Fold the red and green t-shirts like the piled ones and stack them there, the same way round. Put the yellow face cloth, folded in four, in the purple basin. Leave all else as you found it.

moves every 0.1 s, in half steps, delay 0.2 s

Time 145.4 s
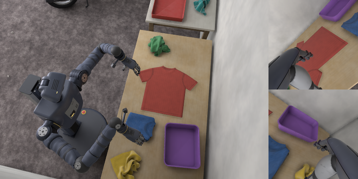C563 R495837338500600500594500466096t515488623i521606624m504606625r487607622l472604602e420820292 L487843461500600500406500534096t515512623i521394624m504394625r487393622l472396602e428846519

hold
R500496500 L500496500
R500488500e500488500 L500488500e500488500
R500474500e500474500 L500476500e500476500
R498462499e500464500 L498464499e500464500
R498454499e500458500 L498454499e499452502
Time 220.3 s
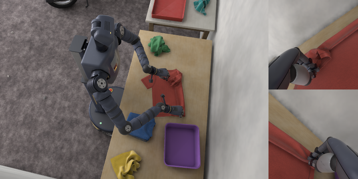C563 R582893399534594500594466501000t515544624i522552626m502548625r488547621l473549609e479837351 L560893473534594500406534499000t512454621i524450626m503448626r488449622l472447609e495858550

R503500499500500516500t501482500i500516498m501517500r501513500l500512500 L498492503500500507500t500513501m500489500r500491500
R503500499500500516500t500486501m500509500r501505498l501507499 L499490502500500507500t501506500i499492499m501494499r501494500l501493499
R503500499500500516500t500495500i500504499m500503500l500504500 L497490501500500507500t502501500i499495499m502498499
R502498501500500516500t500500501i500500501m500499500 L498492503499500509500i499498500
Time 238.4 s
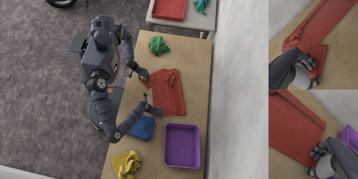C563 R536896398501600500600499501026t515526624i521567625m504567625r488568621l472570609e463826335 L511896475500600500403500525025t515473624i521433625m503433625r488432622l472431609e477858561

R503506499t500504500i500495500m500495500r500496500l500494500 L503508499t500495500i500507500m500506500r500505500l501506500
R503506499t500504500i500495500m500495500r500496500l500494500 L503508499i500506500m500505500r500505500l500506500
R503506499t500504500i500495500r500496500l501494500 L502506501t500496500i500507500m500505500r500505500l500506500
Rt500504500i500495500m500495500r500496500l501494500 L502508501t500495500i500507499m500505500r500505500l500506500
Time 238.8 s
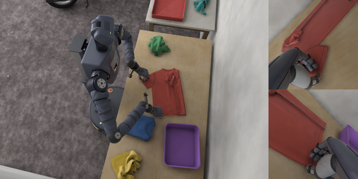C563 R536896398501600500600499501017t515531624i521562625m504562625r488563621l472563610e463826336 L512896475501600500403501525015t515469624i521439626m504438625r488438622l472437609e477858561

R501506498t500504500i500495500m500496500r500496500l500494500 L503508499t499495500i500507499m500505500r500505500l500506500
R503506499t499505500i500495500m500495500r500496500l500494500 Lt499495500i500507499m500505500r500505500l501506500
R503506499t499505500i500494500m500495500r500496500l500494499 L502506501t500495500m500505500r500505500l500506500
R501508498t500505500i500494500m500496500r500496500 L502506501t500494499i500505499m500505500r500505500
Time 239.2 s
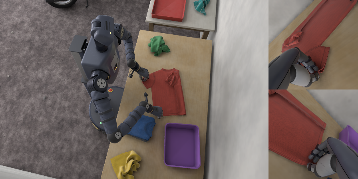C563 R537896398501600500600499501008t516534624i521558626m504557625r488559621l473556610e464826336 L513896474501600500403501525005t516464625i521446626m504444625r488444622l472444610e478859560

Rt500506500i500494499m500495500r500496500 Lt500492499m500505500r500506500
Rt500507499i500494498m500495500r500496500l500499500 L500508500t500493499i500501500m501500500
Rt500508499r500495500 Lt502482494i499508497m500502499
Rr500495500 Lt504469486i498516493m501506496
